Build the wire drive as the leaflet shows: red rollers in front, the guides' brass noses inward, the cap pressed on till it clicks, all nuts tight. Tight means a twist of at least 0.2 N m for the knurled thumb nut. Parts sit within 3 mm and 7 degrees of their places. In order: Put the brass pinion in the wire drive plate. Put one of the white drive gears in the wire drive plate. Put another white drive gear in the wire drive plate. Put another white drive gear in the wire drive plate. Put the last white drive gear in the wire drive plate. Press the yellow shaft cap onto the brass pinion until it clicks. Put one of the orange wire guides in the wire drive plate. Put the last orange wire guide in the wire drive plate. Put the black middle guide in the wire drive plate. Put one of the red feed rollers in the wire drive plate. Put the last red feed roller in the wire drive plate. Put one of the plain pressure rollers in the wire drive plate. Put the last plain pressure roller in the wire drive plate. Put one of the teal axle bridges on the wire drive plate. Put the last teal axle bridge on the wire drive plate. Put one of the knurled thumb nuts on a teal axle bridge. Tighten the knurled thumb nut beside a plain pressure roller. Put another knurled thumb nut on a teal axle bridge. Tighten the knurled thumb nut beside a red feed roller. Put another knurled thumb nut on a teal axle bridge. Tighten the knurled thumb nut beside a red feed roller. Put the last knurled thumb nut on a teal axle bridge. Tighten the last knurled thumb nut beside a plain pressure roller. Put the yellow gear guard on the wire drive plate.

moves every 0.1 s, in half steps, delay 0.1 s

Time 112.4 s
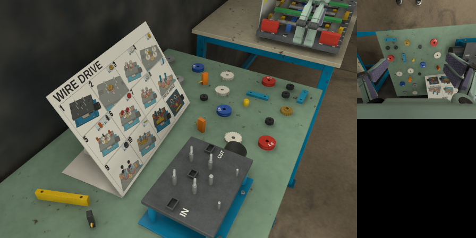C540 R584590436500600500444500417120e644572487

hold
R500494500
R500484500e500484500
R500474500e501472502
R500474500e501470502
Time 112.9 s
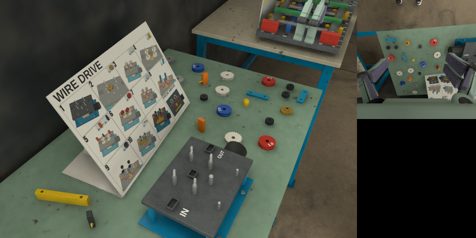C540 R584587436500600500444500417120e644569487

R500484500
hold
hold
hold
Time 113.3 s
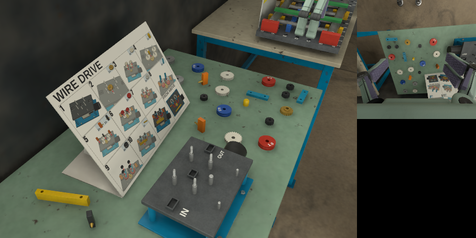C540 R584585436500600500444500417120e644567487

hold
B502504508
B504511521
B506517530
R497502497 B505516528
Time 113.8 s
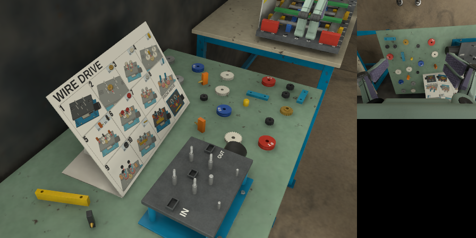C540 R579585429500600500447500415120e636567481

B503508515
hold
hold
hold
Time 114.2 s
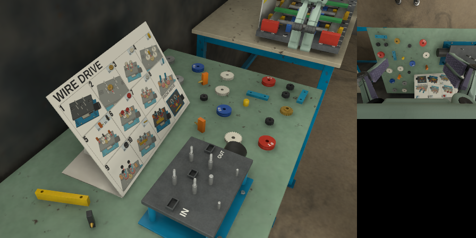C540 R575585422500600500450500413120e631567478

hold
hold
hold
R508518519500500500460
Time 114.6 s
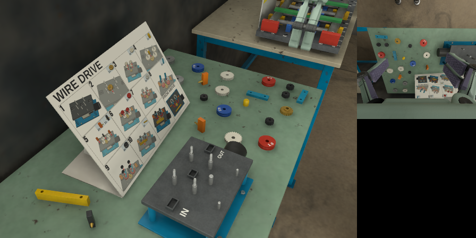C540 R575585422500600500450500413120e631567478

R518540539500502500460
R528560560500504500460e567530540
R535574573500504500460e588532544
R540584580500504500460e604530538
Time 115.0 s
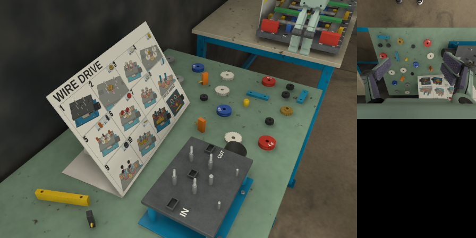C540 R579595431500600500449500414103e644574486

R538588578500502500460e596540534
R534598569500504500468e587542525
R527608556500504500500e579536517
R518616537500504500500e556538513
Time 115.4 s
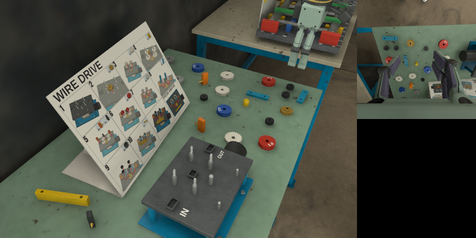C540 R587616447500600500447500415067e663582491

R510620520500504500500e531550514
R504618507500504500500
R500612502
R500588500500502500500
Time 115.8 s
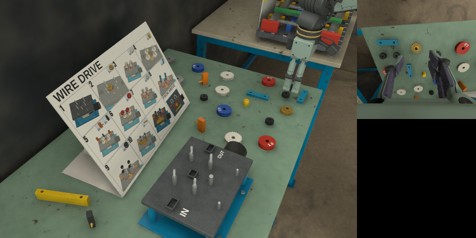C540 R589641451500600500444500417058e667594494

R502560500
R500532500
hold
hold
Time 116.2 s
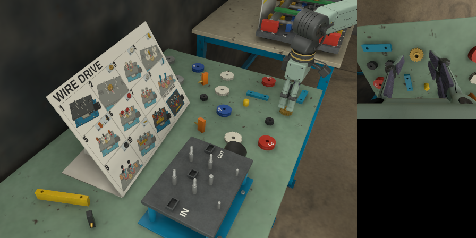C540 R589653451500600500444500417058e667598495

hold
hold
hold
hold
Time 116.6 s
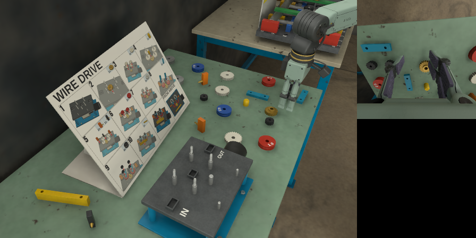C540 R589653451500600500444500417058e667598495

hold
R482500500500510500500
R463500499500518500500
R449500498500522500500
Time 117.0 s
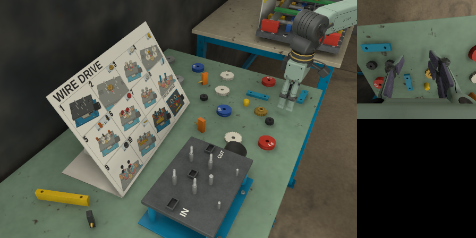C540 R586653451500600500440500420058e664597495

R445500499500522500500
R445500499502524500500
R445500499502524502500
R453500499500520502500
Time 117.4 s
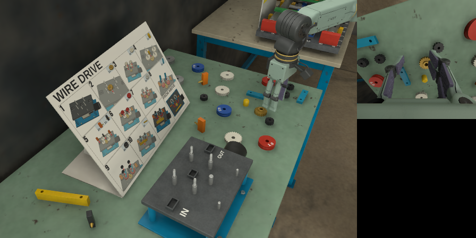C540 R576653450501600500429500430058e655595494

R461500500500516502500
R475500499500510502500
R492500500
hold
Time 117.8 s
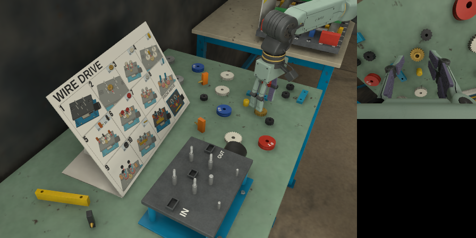C540 R568653450500600500421500439058e647594493

hold
R500514500
R500528500
R500530500
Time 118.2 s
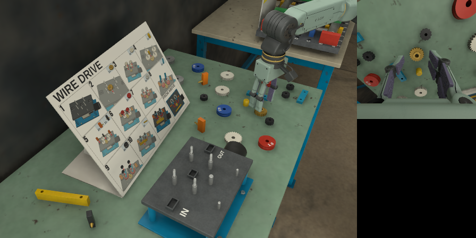C540 R568654450500600500421500439058e647595493

R500522500
R500520500
R500520500
hold
